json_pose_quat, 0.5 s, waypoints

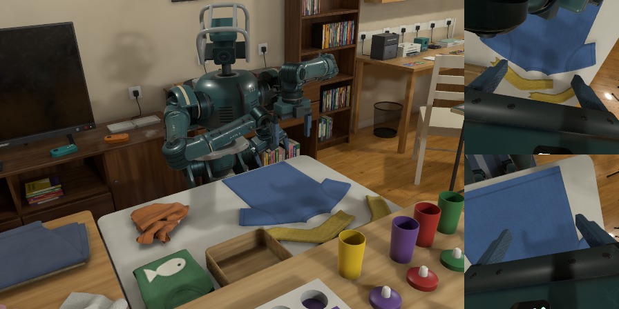R 332 22 872, -26 39 -88, 11 92 38, 110. L 481 -2 1004, 0 0 -100, 0 100 0, 110. Base. Camera 1433 -692 1496, -81 40 -42, 47 88 -6
{"right": {"position": [0.332, 0.022, 0.872], "rotation": [0.140, -0.030, -0.970, -0.198], "gripper": 0.110}, "left": {"position": [0.481, -0.002, 1.004], "rotation": [0.000, 0.000, -1.000, 0.000], "gripper": 0.110}, "base": [0.000, 0.000, 0.000]}

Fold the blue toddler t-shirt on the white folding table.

{"right": {"position": [0.239, 0.122, 0.851], "rotation": [0.004, 0.009, -1.000, 0.001]}}
